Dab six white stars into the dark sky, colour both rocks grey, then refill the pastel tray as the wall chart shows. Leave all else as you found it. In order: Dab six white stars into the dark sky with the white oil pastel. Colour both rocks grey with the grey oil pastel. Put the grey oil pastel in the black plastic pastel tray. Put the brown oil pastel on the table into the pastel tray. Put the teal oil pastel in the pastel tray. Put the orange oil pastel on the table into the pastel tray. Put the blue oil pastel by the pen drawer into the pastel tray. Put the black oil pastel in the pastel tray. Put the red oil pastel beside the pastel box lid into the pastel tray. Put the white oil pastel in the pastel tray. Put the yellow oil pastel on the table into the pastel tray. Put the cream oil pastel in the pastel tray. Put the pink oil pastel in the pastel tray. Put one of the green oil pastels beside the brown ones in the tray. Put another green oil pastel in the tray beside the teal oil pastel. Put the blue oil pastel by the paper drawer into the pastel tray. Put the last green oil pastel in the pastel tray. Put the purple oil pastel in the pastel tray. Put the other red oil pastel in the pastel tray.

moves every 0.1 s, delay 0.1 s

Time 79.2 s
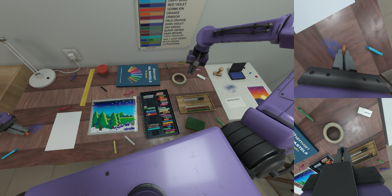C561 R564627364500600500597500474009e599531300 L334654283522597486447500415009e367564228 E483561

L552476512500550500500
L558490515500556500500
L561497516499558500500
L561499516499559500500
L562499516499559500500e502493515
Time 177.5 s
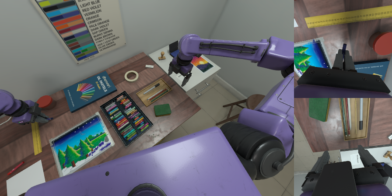C561 R542627351500600500438500578094e609553304 L369642296499600500484500599009e366570214 E483561

L579501504500559499500e499498524
L579501503499559499500e499497529
L579501502499559500500e500496535
L578500501499559500500
L578500500500559499500
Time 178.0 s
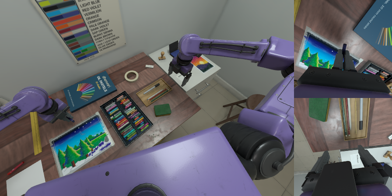C561 R542627351500600500438500578094e609553304 L400642298499600500560500580009e366569223 E483561

L578500498500559499500
L578500496500559499500
L577500493500559499500e517498556
L577501490499558500500e521499559
L576501487499558500500e525502559
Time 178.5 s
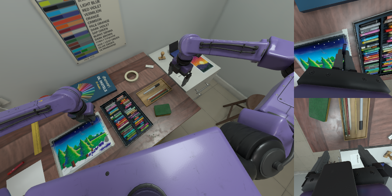C561 R542627351500600500438500578094e609553304 L430642297499600500599501512009e369566243 E483561

L576501485500558499500e533505560
L572503484500556499500e535508556
L567506484500551499500
L552511488500540499500
L535516492500526499500
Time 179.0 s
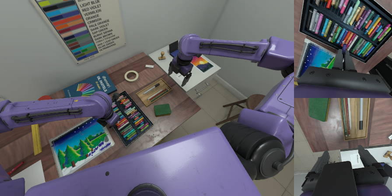C561 R542627351500600500438500578094e609553304 L459643292499600500579501439009e382567266 E483561

L518515496500514499500
L508510498
hold
hold
hold
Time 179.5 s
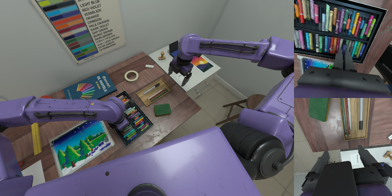C561 R542626351500600500438500578094e609553304 L468647290500600500563501422009e388571273 E483561

hold
hold
L500506500
L501512501500501500500
L502517501e503515502
L502517501e503514502
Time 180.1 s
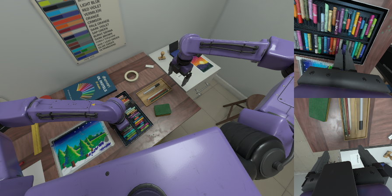C561 R542626351500600500438500578094e609553304 L468649290500600500563500422009e388572274 E483561

L501516500
L500514500
hold
L500505500
hold
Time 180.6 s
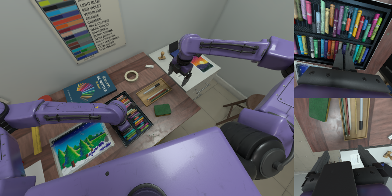C561 R542626351500600500438500578094e609553304 L468655290500600500562500422009e389576274 E483561

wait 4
L499500501
L498500502
hold
hold
hold
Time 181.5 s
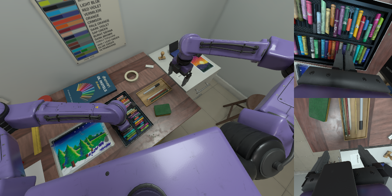C561 R542626351500600500438500578094e609553304 L468655290500600500562500422009e389576274 E483561

hold
hold
hold
hold
L500500500499500500505
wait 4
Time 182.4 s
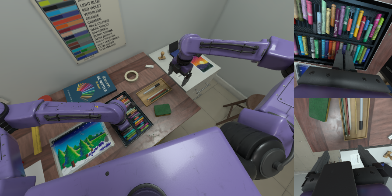C561 R542626351500600500438500578094e609553304 L468655290500600500562500422009e389576274 E483561

hold
hold
hold
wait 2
L499487500
L496475501501497500500
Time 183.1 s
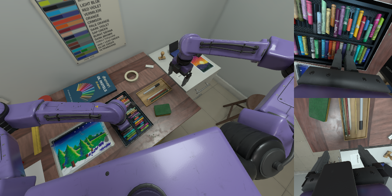C561 R542626351500600500438500578094e609553304 L468655290500600500562500422014e389576274 E483561

L478463505502488499500e477478478
L458461509503476498540e464478458
L435470515504464496540e453486436
L421483518505456496540
L413494520506452496512
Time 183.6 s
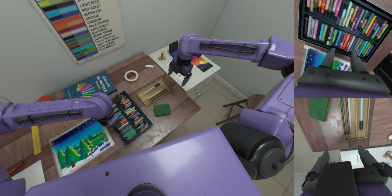C561 R542626351500600500438500578094e608552304 L454642294502600503580500440059e380569264 E483561

L409498520507450498500
L408500518507448499500
L407500516508447500500
L407501508508445501500
L408501499508443502500
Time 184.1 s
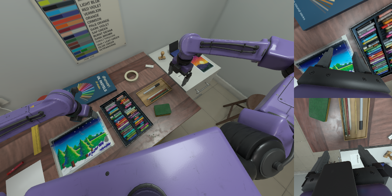C561 R542626351500600500438500578094e609553304 L420641301500599514600500505062e367569234 E483561

L412500487508442504500
L417500478507441505500
L422500468506441507500
L427500460505441507500e507508454
L431500452504441508500e509506456
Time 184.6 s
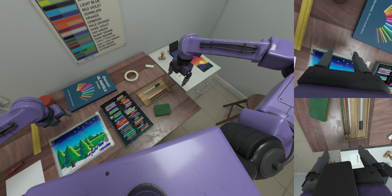C561 R542626351500600500438500578094e609553304 L387641295482597517567500574062e367572211 E483561

L434500446503441509500
L438500439501441510500
L441500434500441510500
L445499429498441510500
L449499426497442509500
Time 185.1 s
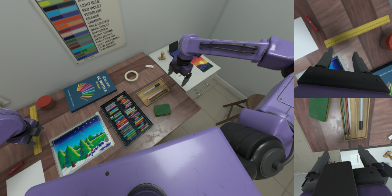C561 R542627351500600500438500578094e609553304 L362641273464593498494500600062e371575194 E483561

L455499427496445508500
L462500432496451507500
L471500446496461506500
L480500460496472504500
L488500477497483502500
